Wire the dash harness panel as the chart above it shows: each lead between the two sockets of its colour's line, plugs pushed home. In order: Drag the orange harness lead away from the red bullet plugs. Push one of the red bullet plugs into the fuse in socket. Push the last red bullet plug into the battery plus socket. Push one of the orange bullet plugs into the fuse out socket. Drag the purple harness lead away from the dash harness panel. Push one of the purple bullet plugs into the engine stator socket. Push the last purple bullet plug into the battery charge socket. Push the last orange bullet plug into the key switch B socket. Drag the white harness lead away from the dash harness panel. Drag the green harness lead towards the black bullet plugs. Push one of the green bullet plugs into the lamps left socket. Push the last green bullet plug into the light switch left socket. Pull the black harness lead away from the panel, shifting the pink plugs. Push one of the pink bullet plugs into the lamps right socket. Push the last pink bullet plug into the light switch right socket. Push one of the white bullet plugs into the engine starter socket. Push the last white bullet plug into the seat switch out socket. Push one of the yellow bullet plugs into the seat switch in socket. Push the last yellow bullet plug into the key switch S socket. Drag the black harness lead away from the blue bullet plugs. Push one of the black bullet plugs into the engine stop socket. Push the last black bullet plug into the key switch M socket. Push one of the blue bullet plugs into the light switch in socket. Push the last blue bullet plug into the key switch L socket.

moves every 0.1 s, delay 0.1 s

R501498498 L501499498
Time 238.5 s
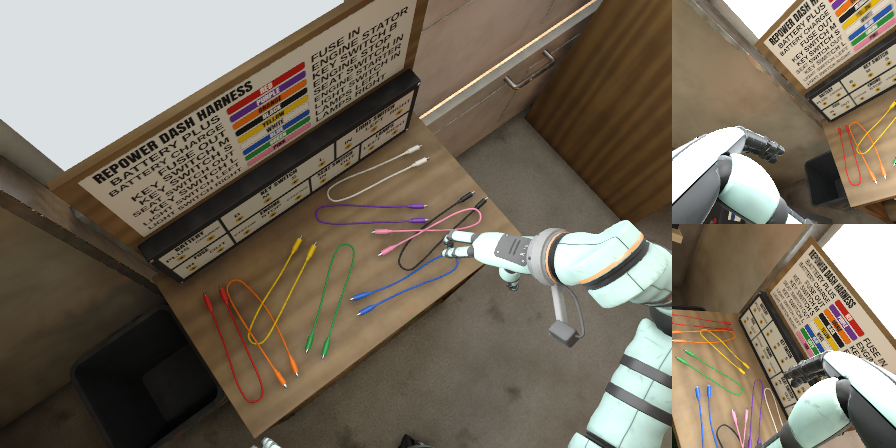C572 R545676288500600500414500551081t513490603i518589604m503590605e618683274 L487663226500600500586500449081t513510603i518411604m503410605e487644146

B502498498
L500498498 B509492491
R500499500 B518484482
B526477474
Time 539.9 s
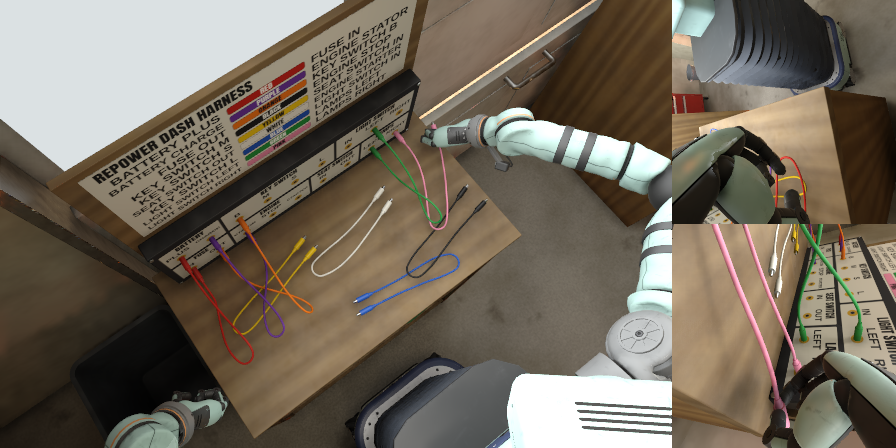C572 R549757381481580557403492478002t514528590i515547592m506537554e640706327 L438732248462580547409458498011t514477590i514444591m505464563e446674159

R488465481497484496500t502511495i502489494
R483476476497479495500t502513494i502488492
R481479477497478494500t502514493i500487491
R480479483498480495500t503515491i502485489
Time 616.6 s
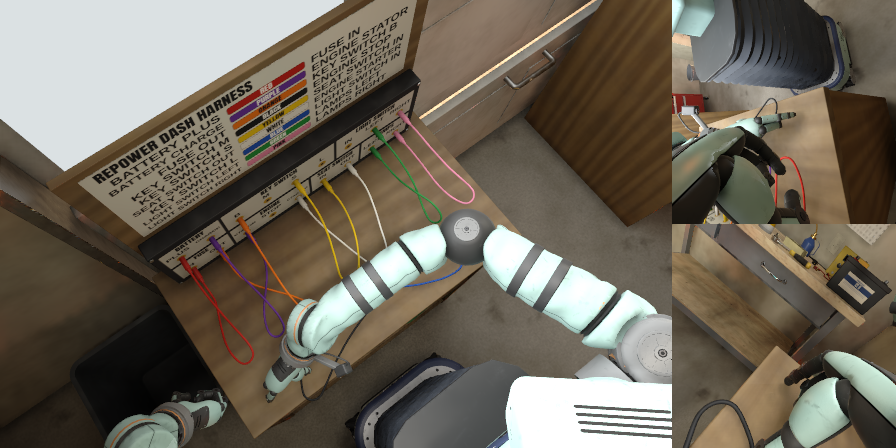C572 R473762251509599488419500441052t512496605i513583605m505536562e550703307 L438732247462580547409458498011t514477590i514444591m505464563e446674159

R503488501
R502487500
R502486499
R502486499e499490501
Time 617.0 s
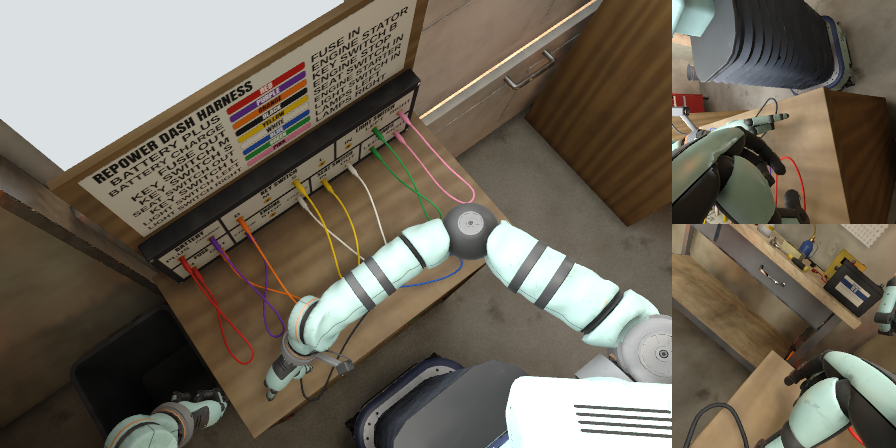C572 R474758252509599488419500441052t512496605i513583605m505536562e550700308 L438732247462580547409458498011t514477590i514444591m505464563e446674159

R502490500
hold
hold
hold
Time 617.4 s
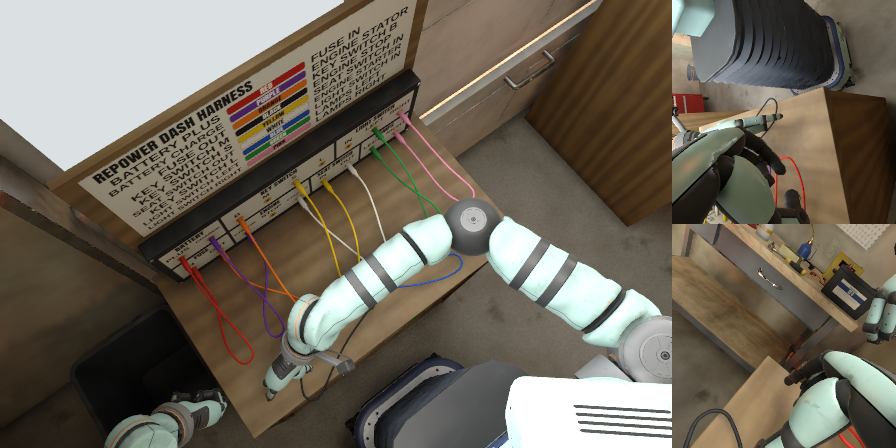C572 R474753252509599488419500441052t512496605i513583605m505536562e550697309 L438732247462580547409458498011t514477590i514444591m505464563e446674159

R501495500499502500500t501502499i500495496
R502491501497504501500t501506495i500488489
R504490503495508502500t500510489i500488486
R506491506492514502500t499511486i500490489
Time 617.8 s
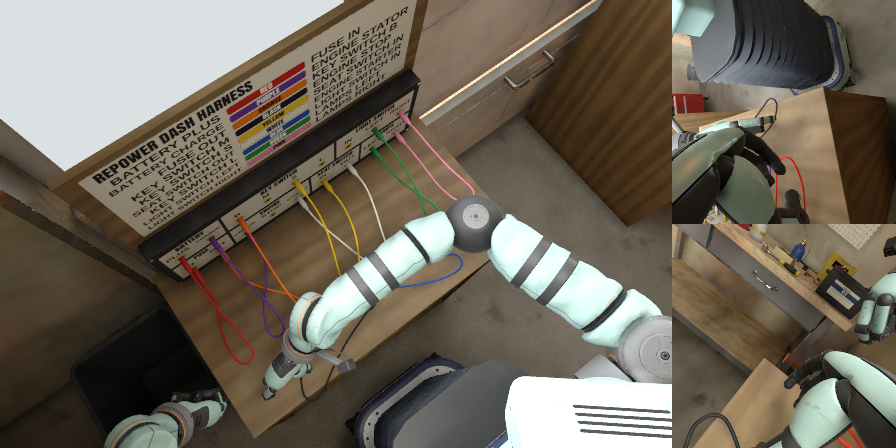C572 R474751252508598484417498445042t513500603i513573599m505536562e551696310 L438732247462580547409458498011t514477590i514444591m505464563e446674159

R508494508490518504500t500510489i501490495
R509498509490520505500t501511494i501490499
R510499509491519505500t501511498i501489500
R511500509494518505500t501511499i500495500
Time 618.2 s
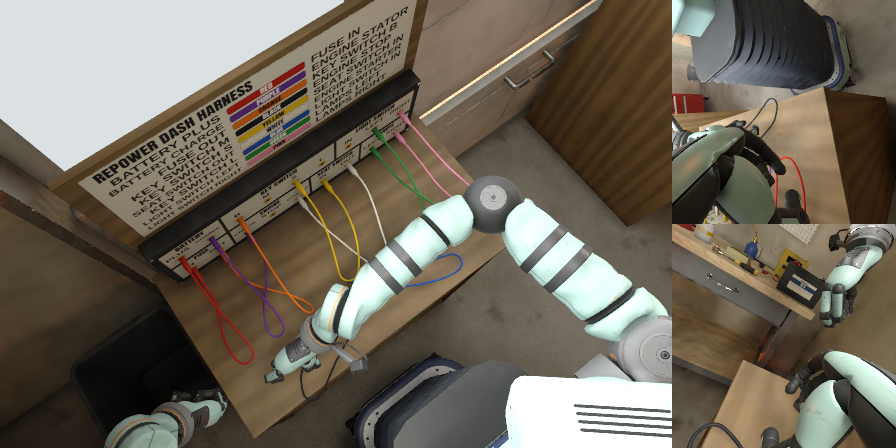C572 R477750255496595470405486471023t513514591i514561591m505536562e558694317 L438732247462580547409458498011t514477590i514444591m505464563e446674159

R512501512497519505500t500506500i500499500
R514501516500521504500t499498500i500498499m500500499
R517501520506522502500t499495500i500498500m499500500
R519501523511523499500t500501500m500500501
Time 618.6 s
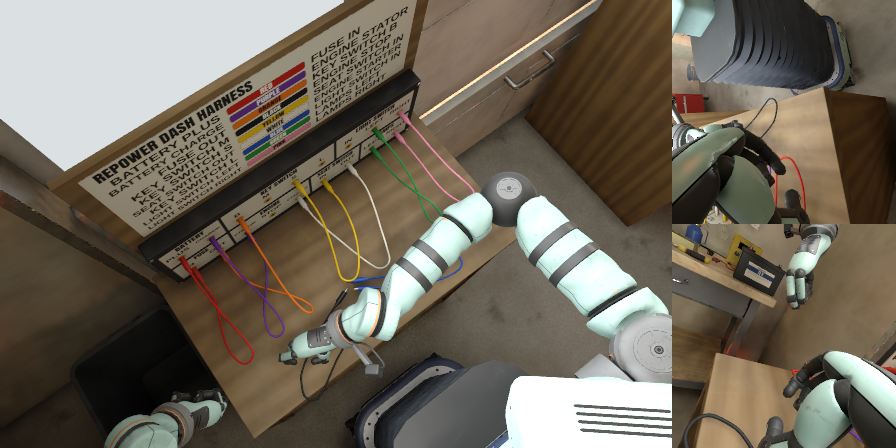C572 R482751262481594471402480501015t513519591i514557591m505537562e568704323 L438732247462580547409458498011t514477590i514444591m505464563e446674159

R520501524516521495500t501503500m500500501
R520501524519517490500t501504500
R519501524522515486500t501500500i500498500
R518501523524514484500t501502499i501496499m500500498
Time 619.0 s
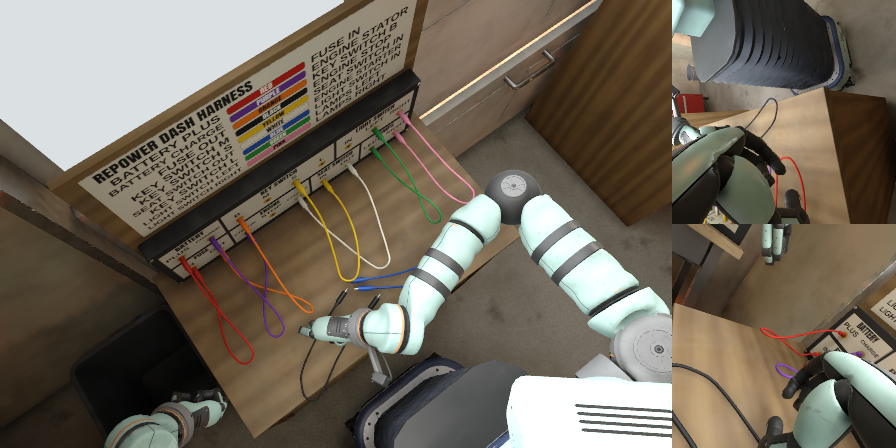C572 R490752273485599500404485525013t514521591i514556592m505536563e570704324 L438732247462580547409458498011t514477590i514444591m505464563e446674159

R518500522524513482500t500500499i500499500m500500499
R518500521524513481500t500502500i500501500m500501500
R517501520523514482500m500500501e470471477
R515503518522516484500e470475473
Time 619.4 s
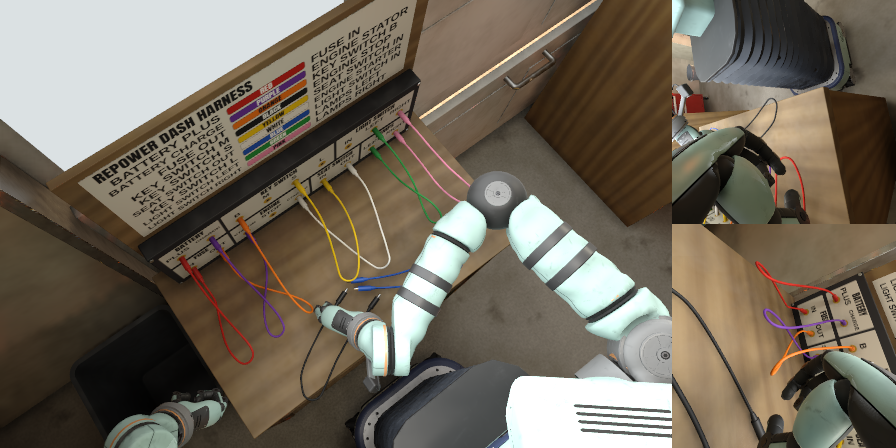C572 R498753284513593534409498541011t514522590i515555591m505537562e560694319 L438732247462580547409458498011t514477590i514444591m505464563e446674159

R512510514517515488500
R508516509511511492500
R505516505506506496500
R504512501
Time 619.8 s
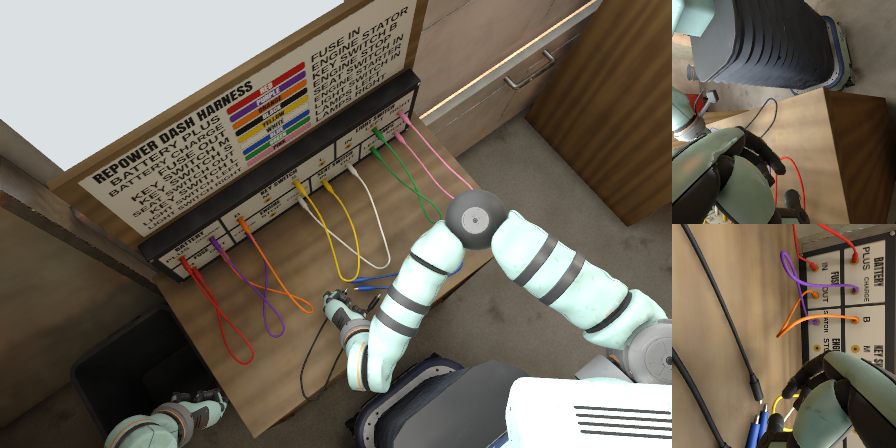C572 R503758290534581548418500557010t514523590i515555592m505536562e550688309 L438732247462580547409458498011t514477590i514444591m505464563e446674159

R503505500501501499500
hold
R501499499
hold
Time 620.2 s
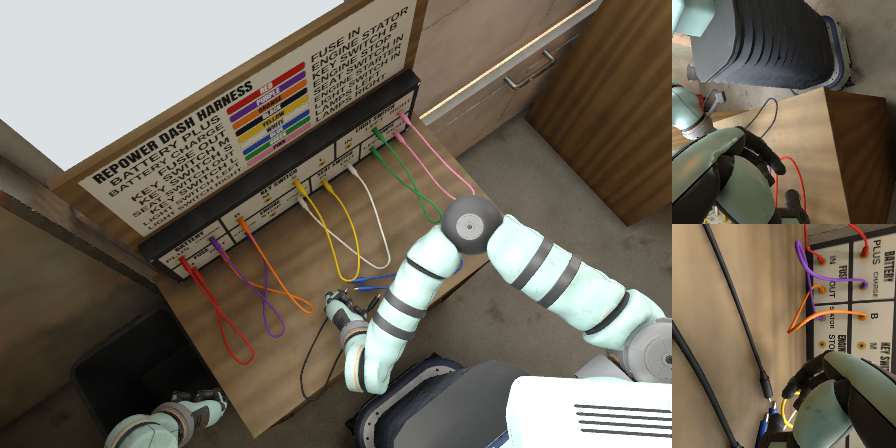C572 R504761290535580549419500559010t514523590i515555592m505536562e548690307 L438732247462580547409458498011t514477590i514444591m505464563e446674159

hold
hold
R500498501
R498498502500499500500
R495498503500498500500
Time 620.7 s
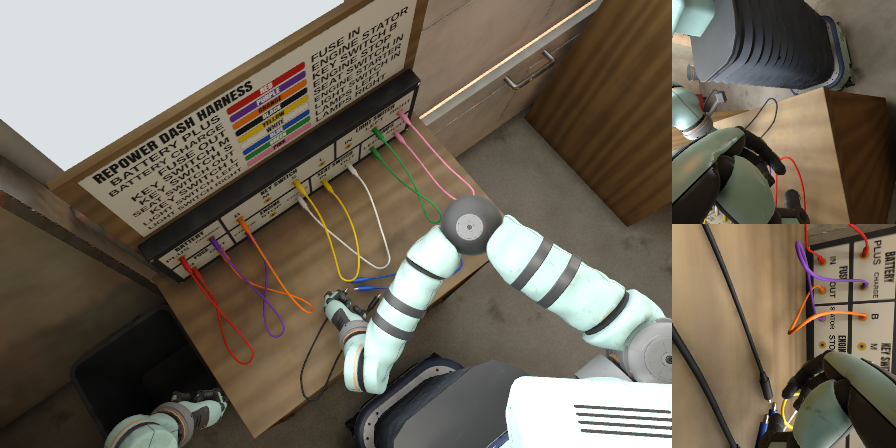C572 R503761291535580549419500558010t514523590i515555592m505536562e548690307 L438732247462580547409458498011t514477590i514444591m505464563e446674159

R493498505500498501500
R493499505500498501500
R494499505500498500500
R495498503
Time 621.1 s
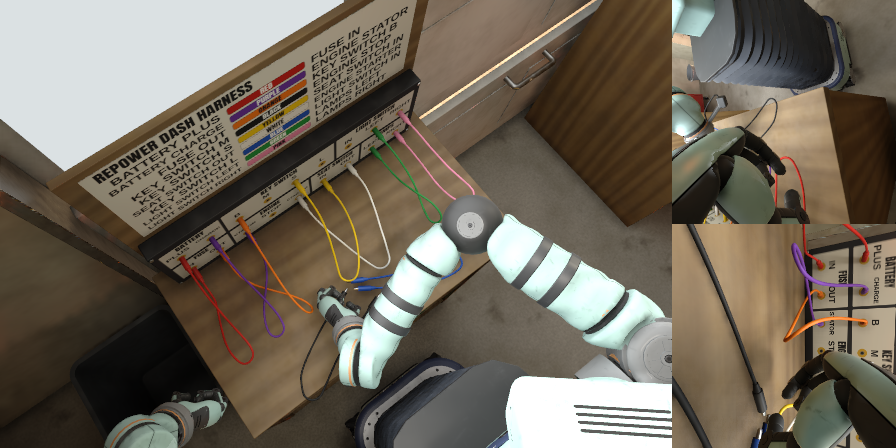C572 R499761293534580550417500556010t514523590i515555592m505536562e549691308 L438732247462580547409458498011t514477590i514444591m505464563e446674159

R497498502
hold
hold
hold
R502503499500499501500
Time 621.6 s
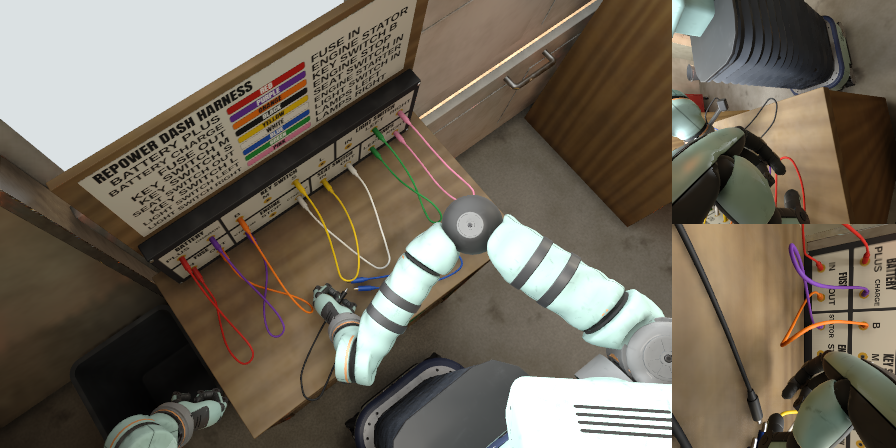C572 R498761294533580550417500556010t514523590i515555592m505536562e549692308 L438732247462580547409458498011t514477590i514444591m505464563e446674159

R502507499
R502510499501500501500
R502511499
R502509499
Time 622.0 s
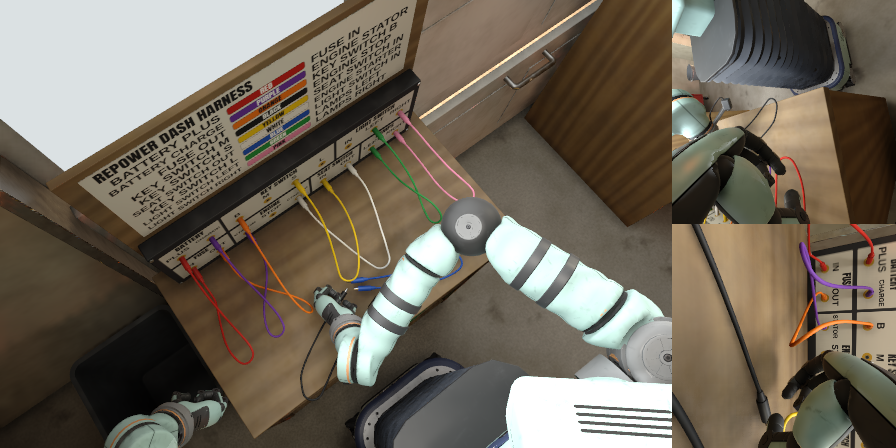C572 R498764293532580551416499555010t514523590i515555592m505536562e549695308 L438732247462580547409458498011t514477590i514444591m505464563e446674159

R501506500
R501504500
R502503499
hold
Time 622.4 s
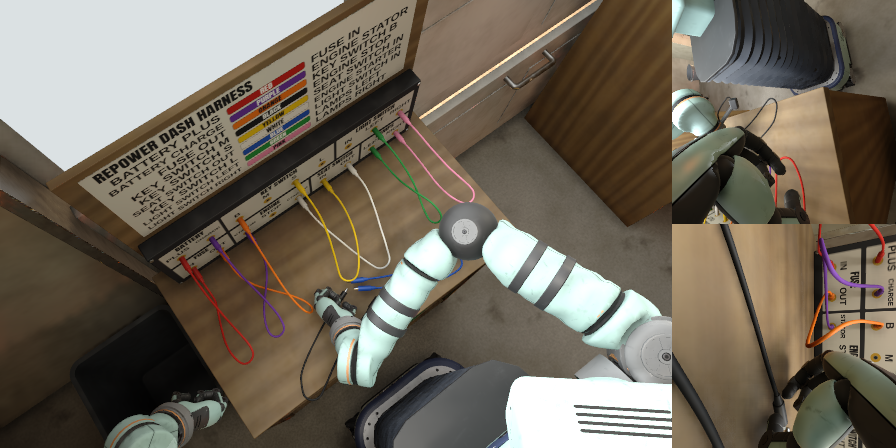C572 R498767293532580551417499555010t514523590i515555592m505536562e549697307 L438732247462580547409458498011t514477590i514444591m505464563e446674159

R501500500
R501500500
hold
Rt501502501i500498501
R502500500500500501500t501505500i501495500
R502500500501500502500
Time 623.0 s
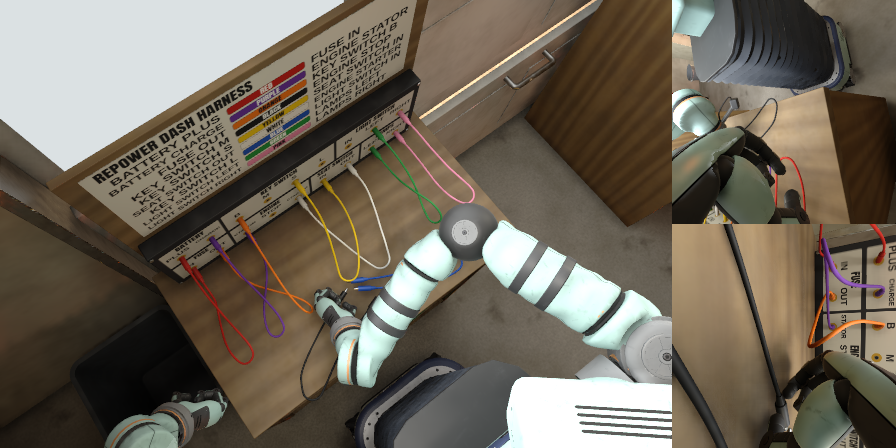C572 R498768293532580551417498555010t514524590i514555592m505536562e549698307 L438732247462580547409458498011t514477590i514444591m505464563e446674159

Ri501495500
R502500499501500502500i501495500
R502501499502500502500
Ri500495500
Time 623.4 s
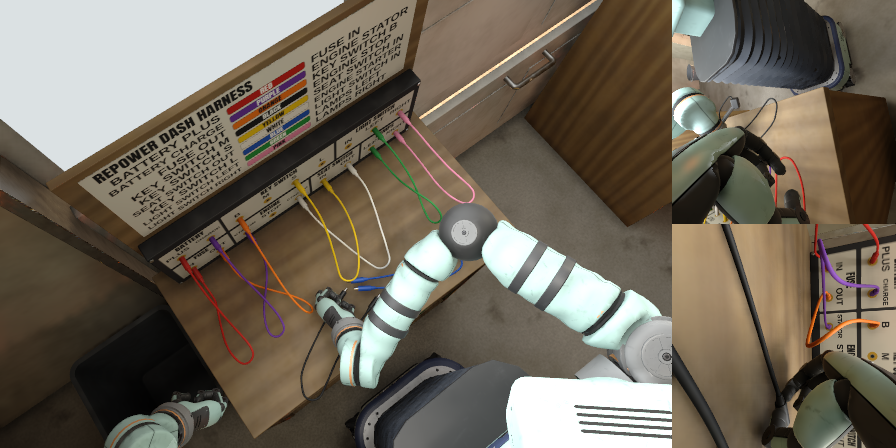C572 R498768293529580552417494555003t514528590i515551592m505536562e549697307 L438732247462580547409458498011t514477590i514444591m505464563e446674159

R502501499500500501500t500502500i500495500
Rt501498501i499500500
Rt501501500i500498499m500500499
Rt501503498i501495497m500500498
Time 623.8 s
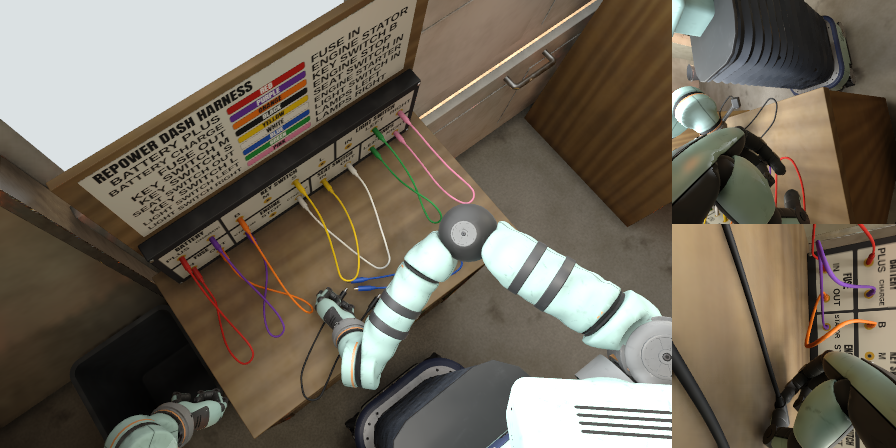C572 R498768293528580553417493555002t514528590i515549592m505536562e549698307 L438732247462580547409458498011t514477590i514444591m505464563e446674159

Rt501505498i501493497m500500497
Ri501494497m500500497
R502499500t502507497i502492496m500500497
R501496499500499499500t503513494i503487493m500500497
R500491499501498499500t503515492i503485491
